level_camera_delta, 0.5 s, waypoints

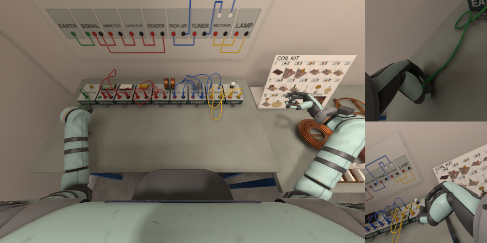R 410 381 324, -85 34 40, 42 0 91, 11, tips 15 23 91, 14 56 91, 5 36 62. L -514 580 254, 0 100 0, 100 0 10, 0, tips 14 -30 89, 16 -47 90, 5 -36 60. Base. Head 0 55. Camera 577, 0 86 50, 100 0 0

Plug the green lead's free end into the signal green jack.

R500500500500501500501t500500500i500500501m500500499 L499499500t503481489i504517487m500500495 B501501500 E500499
